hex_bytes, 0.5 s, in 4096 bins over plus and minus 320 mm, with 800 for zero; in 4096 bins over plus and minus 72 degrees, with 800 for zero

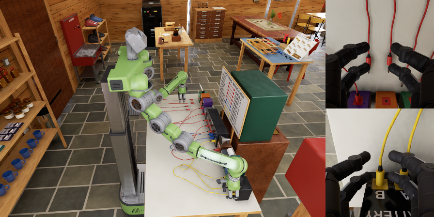R 358 1070 653, 0 100 0, -11 0 99, 26, tips 18 -21 147, 18 21 146, -18 21 147, -18 -21 147. L 154 1015 1579, 0 100 0, -5 0 100, 30, tips 18 23 147, 18 -23 147, -18 -23 147, -18 23 147. Base. Camera 1918, -1 57 82, 100 3 0

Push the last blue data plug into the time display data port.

81F82478A800800800CC9800800800800800800800800800800800800800800800800800800C2D800800800800800800800800800800800800800800800
